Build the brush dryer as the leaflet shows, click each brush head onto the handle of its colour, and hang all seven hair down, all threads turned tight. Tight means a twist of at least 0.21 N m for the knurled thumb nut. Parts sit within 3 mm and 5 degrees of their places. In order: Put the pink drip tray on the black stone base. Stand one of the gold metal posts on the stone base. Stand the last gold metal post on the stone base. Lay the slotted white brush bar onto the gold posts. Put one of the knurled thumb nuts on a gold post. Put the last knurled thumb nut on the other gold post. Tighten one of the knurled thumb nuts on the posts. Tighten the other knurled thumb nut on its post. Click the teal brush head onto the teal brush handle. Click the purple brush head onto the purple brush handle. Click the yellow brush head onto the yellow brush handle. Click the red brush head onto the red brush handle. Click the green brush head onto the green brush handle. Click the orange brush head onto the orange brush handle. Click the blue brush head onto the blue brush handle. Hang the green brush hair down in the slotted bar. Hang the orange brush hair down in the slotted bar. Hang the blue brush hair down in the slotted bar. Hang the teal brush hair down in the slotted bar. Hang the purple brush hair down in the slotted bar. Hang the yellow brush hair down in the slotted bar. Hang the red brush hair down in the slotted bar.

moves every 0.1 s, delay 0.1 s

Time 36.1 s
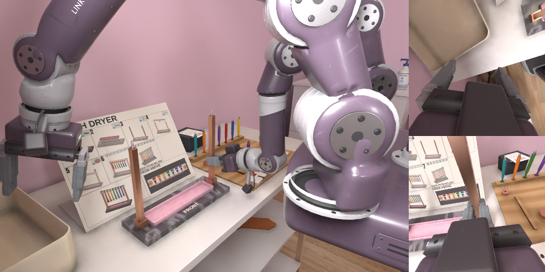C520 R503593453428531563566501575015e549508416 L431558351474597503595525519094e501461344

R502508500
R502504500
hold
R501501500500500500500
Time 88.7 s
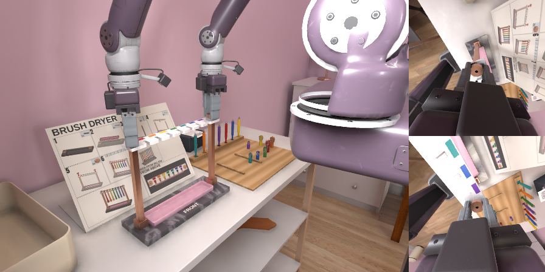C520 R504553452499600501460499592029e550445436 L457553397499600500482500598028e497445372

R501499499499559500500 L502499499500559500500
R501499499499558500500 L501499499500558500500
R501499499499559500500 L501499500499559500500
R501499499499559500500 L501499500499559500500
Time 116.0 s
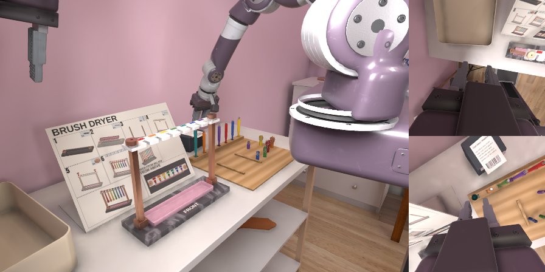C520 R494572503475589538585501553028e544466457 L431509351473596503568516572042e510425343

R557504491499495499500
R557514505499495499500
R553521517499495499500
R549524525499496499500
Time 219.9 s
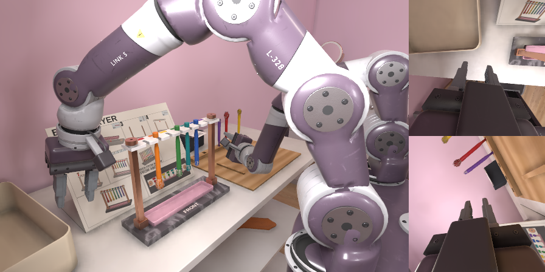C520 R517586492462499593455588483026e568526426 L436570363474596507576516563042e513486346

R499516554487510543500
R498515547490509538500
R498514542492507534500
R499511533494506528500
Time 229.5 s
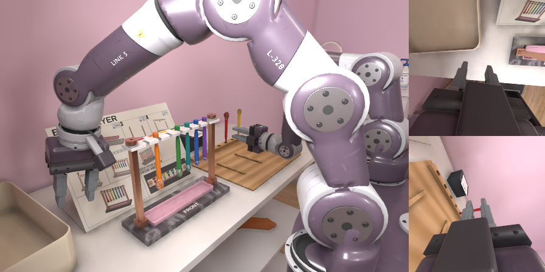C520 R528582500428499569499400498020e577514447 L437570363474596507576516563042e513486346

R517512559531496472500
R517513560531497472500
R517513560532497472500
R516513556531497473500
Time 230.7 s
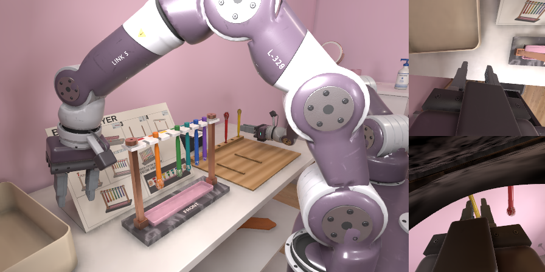C520 R544597559418500557443494418020e600546480 L437569363474596507576517563042e513486346

R502501508505501496500
R501500504
R501499501501500500500
hold
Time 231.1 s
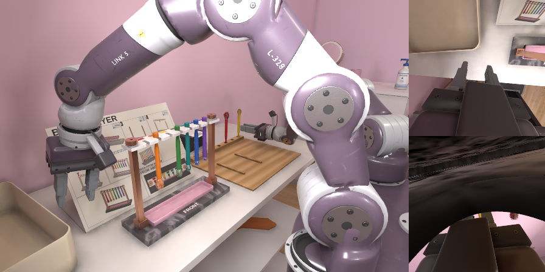C520 R545598563418500558442501418020e601549481 L437569363474596507576517563042e513486346

hold
hold
hold
R499498499
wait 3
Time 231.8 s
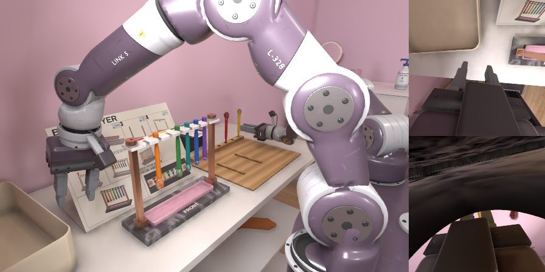C520 R545597563418500557443501418020e601549481 L437569363474596506576517563042e513486346

R495499502500500500506
R490498506
R489498507
R490498506
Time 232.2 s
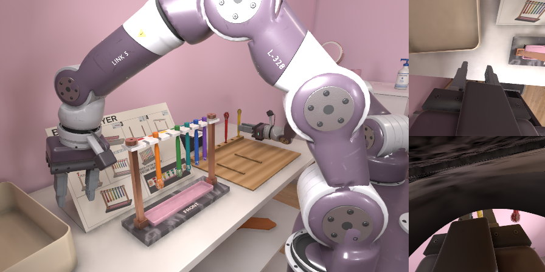C520 R542597564418500557443501418026e599550482 L437569363474596506576517563042e513486346

R492498504
R494498503
hold
hold
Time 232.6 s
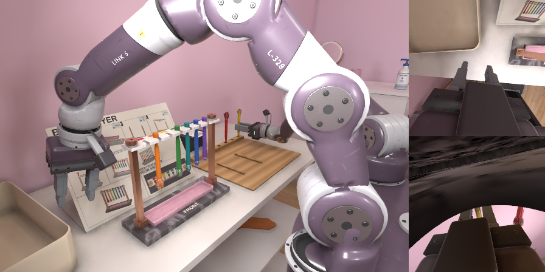C520 R538597567418500557443501418026e597552482 L437569363474596507576517563042e513486346

hold
hold
R500499499500500500474
hold
hold
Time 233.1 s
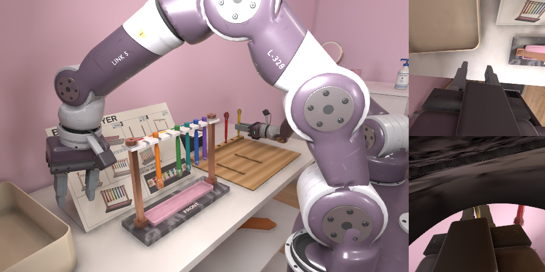C520 R538597567418500557443501418012e597552482 L437569363474596506576517563042e513486346

hold
R501498499
R501494499
R501490499
R500484499
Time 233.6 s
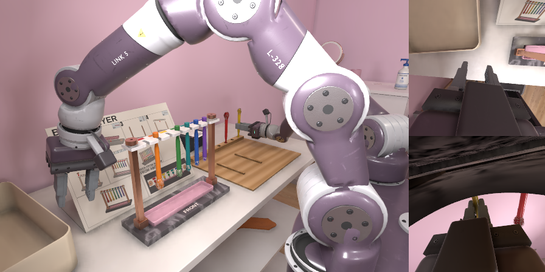C520 R538596567418500557443501418011e597552482 L437569363474596506576517563042e513486346

R501480496500500501500
R506476483496500503500
R510475468491500507500
R503478452483500513500
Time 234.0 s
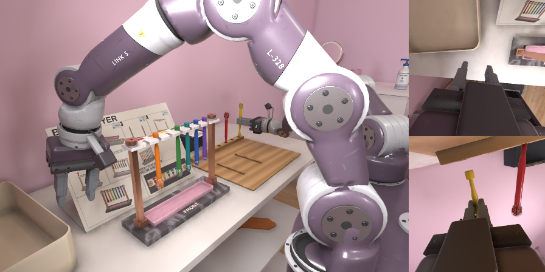C520 R540588562419500558442495419011e598543480 L437569364474596506576517563042e513486346

R493485442476500518500
R487488438473500520500
R487489439474500520500
R487490438474500520500
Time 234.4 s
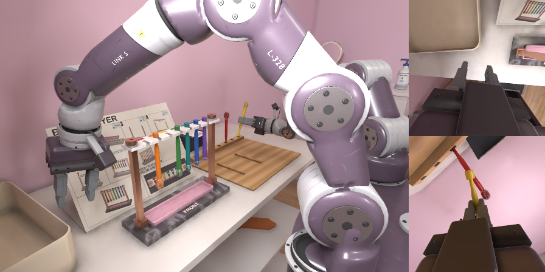C520 R538582537420500559447454429011e596525470 L437570363474596506576516563042e513486346

R487491437473500521500
R488491438473500521500
R488492438473501521500
R488492438474501521500
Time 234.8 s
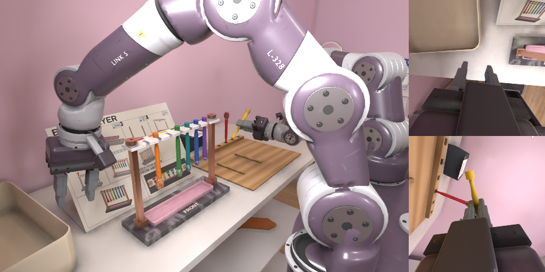C520 R533578511421500561467416457011e590514457 L437570363474596506576517563042e513486346

R487492437474500522500
R488492438474500522500
R488493438474500522500
R487493438474501522500
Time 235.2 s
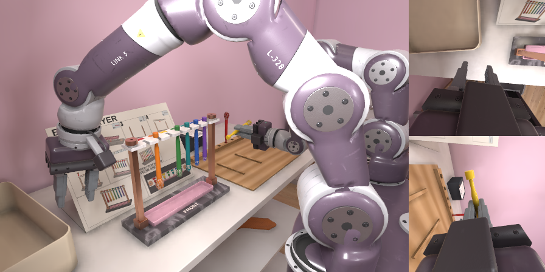C520 R527575484422500562496400494011e582508442 L437570363474596506576516563042e513486346

R485493439474501522500
R479493441475500522500
R473493444474500522500
R468494447474500522500
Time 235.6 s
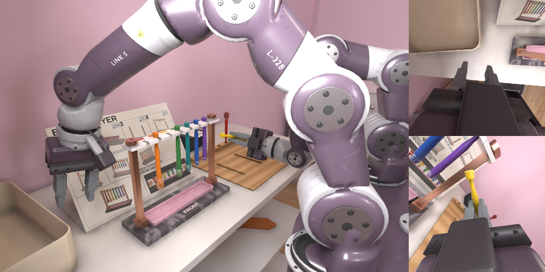C520 R519573458423499563528410533011e574506421 L437570363474596507576516563042e513486346

R466494451475500521500
R465495453476500521500
R466496456477500519500
R468496460479500518500
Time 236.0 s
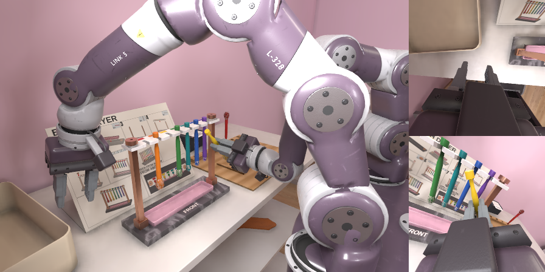C520 R504571436424498565553441561011e570506403 L436570363474596507576516563042e513486346

R470496462480500517500
R471497465482500516500
R472497466482499516500
R472497469483499515500
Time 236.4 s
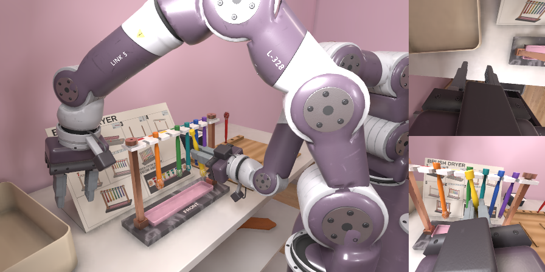C520 R490569420425499566565477573011e566510393 L437570363474596507576517563042e513486346

R473498474485500514500
R479498489491499508500
R486498503497499503500
R493499507
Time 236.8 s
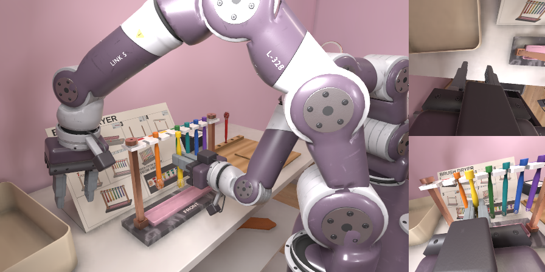C520 R480569411425499566566501575011e562515388 L436570363474596507576516563042e513486346

hold
R501498501
R501498501500500500500
R501499501
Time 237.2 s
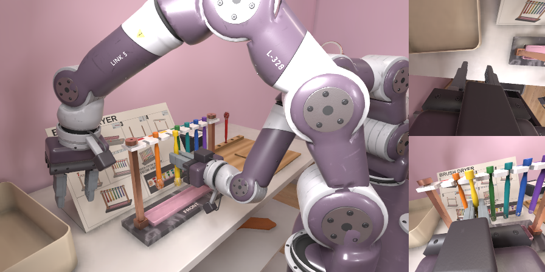C520 R478569413425499566566501575011e561515389 L437570363474596507576516563042e513486346

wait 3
R502499500
R503499501
hold
hold
